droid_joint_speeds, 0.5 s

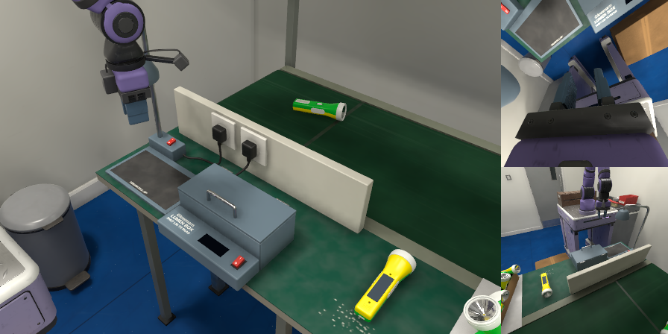R joints 8 18 -6 132 4 30 6, 645 -166 1053, 0 0 -100, -39 -92 0, 32. Camera 230 -844 1529, 58 52 -63, 67 -75 -1

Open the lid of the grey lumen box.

[0.10, 0.34, -0.16, -0.17, 0.32, -0.15, 0.44, 0.66]
